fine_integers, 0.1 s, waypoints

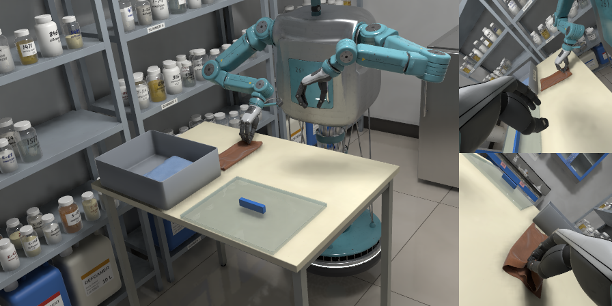R 343 -173 30, 20 -1 -98, 98 -1 20, 0, tips 17 46 122, 21 56 126, 4 51 124. L 401 175 263, 3 -8 -100, -33 94 -9, 30, tips 15 -24 125, 21 -69 126, 4 -69 126. Base. Camera 1858 1116 953, -66 -61 -44, -63 76 -12
34262,-17312,2977,21297,21011,2025,0,1657,4573,12230,2096,5561,12585,368,5103,12413,40126,17481,26268,-5280,30792,-1355,3011,1538,-2421,12456,2084,-6940,12574,418,-6924,12557,0,0,0

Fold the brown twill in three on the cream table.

33790,-17286,1823,21230,20931,2226,0,1900,6718,11172,1965,3611,11714,465,4279,11982,40132,17478,26264,-5167,30812,-1352,3019,1484,-2604,12454,2078,-6856,12570,421,-6861,12551,51,-56,1
